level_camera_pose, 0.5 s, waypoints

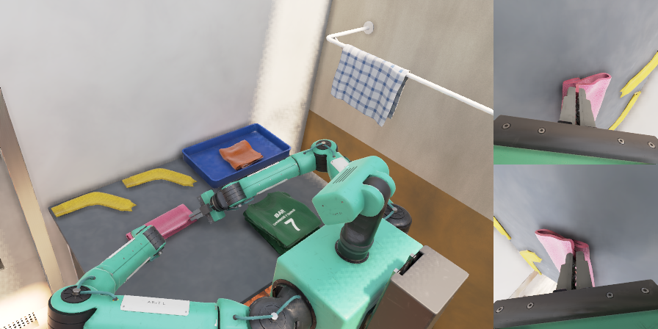R -107 1072 1045, -69 72 12, 53 61 -59, 3. L -267 1070 887, -29 79 54, -52 -61 60, 3. Base. Camera 1100, 5 61 79, 100 -9 0
R473768511431572512553561441003 L433768472471579554448439560003 B500500500

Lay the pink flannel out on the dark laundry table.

R473768512431572513552561440013 L432767472470578555448438559013
